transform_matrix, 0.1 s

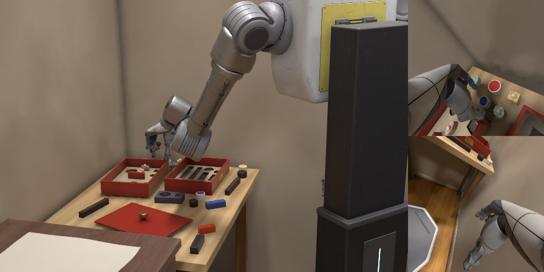R 224 -246 766, -12 -6 -99, 93 35 -13, 104, tips 9 -10 133, 25 112 135, 7 113 135, -11 113 131. L 696 211 856, 2 1 -100, -94 -33 -3, 33, tips 13 -17 134, 17 -85 136, 7 -47 80, -11 -43 71. Base. Camera -1106 1040 1519, 83 -47 -29, -50 -87 -2
right matrix: -0.355 0.927 -0.123 0.224 0.935 0.351 -0.056 -0.246 -0.009 -0.135 -0.991 0.766; gripper: 0.104; thumb: 0.009 -0.010 0.133; index: 0.025 0.112 0.135; middle: 0.007 0.113 0.135; ring: -0.011 0.113 0.131
left matrix: 0.329 -0.944 0.025 0.696 -0.944 -0.328 0.012 0.211 -0.003 -0.027 -1.000 0.856; gripper: 0.033; thumb: 0.013 -0.017 0.134; index: 0.017 -0.085 0.136; middle: 0.007 -0.047 0.080; ring: -0.011 -0.043 0.071
base: 0.000 0.000 0.000

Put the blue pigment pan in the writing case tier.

left matrix: 0.329 -0.944 0.025 0.697 -0.944 -0.328 0.012 0.212 -0.003 -0.028 -1.000 0.854; gripper: 0.032; thumb: 0.013 -0.018 0.134; index: 0.016 -0.083 0.136
